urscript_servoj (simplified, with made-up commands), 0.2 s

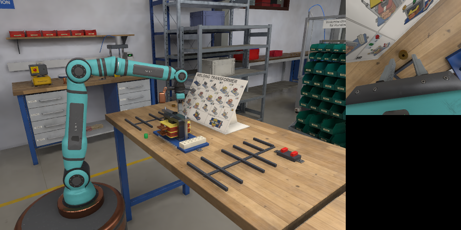R joints 28 5 98 0 78 -165, 625 -302 53, 0 0 -100, -68 -73 0, 45. Base. Camera -443 -1233 495, 70 65 -31, 67 -74 -3
servoj([0.4917, 0.0791, 1.7018, 0.0014, 1.3631, -2.8879])
rq_move(151)
set_base([0.000, 0.000, 0.0000])

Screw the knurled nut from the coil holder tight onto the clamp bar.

servoj([0.4910, 0.0837, 1.7302, 0.0015, 1.3302, -2.8866])
